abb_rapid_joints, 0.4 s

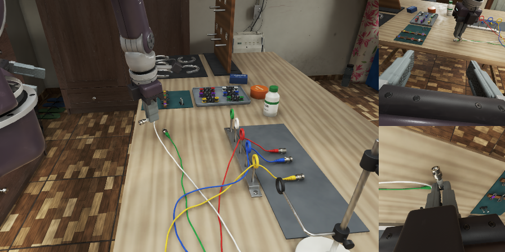R joints -21 55 12 96 1 6 -139, 477 -31 67, 17 7 -98, 35 93 13, 8. L joints 64 47 39 123 -92 -68 142, 302 211 175, 73 -60 -32, -66 -74 -11, 94. Torso joints 770. Camera 1 -507 423, 70 51 -51, 58 -81 -1
T_ROB_R: MoveAbsJ [-20.6,55.0,11.9,96.0,1.2,6.3,-139.4], vmax, fine, tool0;
T_ROB_R: g_MoveTo 8.3;
T_ROB_L: MoveAbsJ [63.5,46.7,39.3,123.5,-91.8,-67.7,142.0], vmax, fine, tool0;
T_ROB_L: g_MoveTo 94.0;
Set_torso [770.2];

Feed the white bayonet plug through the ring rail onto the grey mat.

T_ROB_R: MoveAbsJ [-19.1,47.9,18.9,99.2,0.2,-3.0,-112.7], vmax, fine, tool0;
T_ROB_R: g_MoveTo 0.2;
T_ROB_L: MoveAbsJ [63.5,46.7,39.3,123.5,-91.7,-67.7,141.9], vmax, fine, tool0;
